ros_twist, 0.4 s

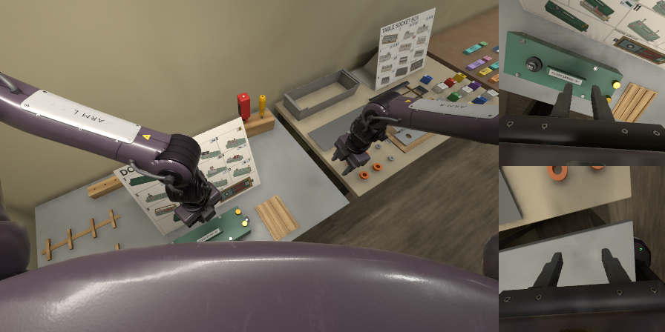R 495 -341 121, 0 0 -100, -93 -37 0, 58. L 290 126 186, 0 0 -100, 72 -69 0, 28. Base. Head 0 60. Camera 123 -1 769, 50 0 -87, 0 -100 0

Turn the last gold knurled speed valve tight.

finished: true
